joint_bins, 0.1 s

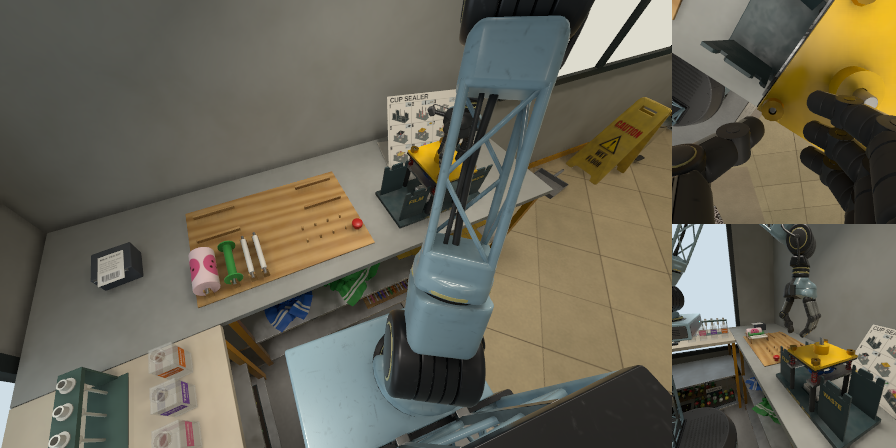R joints 26 28 -16 101 9 52 7, 576 -404 285, 0 -1 -100, 61 -79 0, 36, tips 0 -31 176, 30 29 178, 0 29 178, -30 29 178. Torso joints 546. Base. Head -19 53. Camera 10 178 889, 57 -20 -80, -33 -94 0

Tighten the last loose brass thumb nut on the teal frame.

132 127 132 131 125 126 110 60 128 128 128 128 128 128 128 128 128 128 128 128 128 128 128 128 128 128
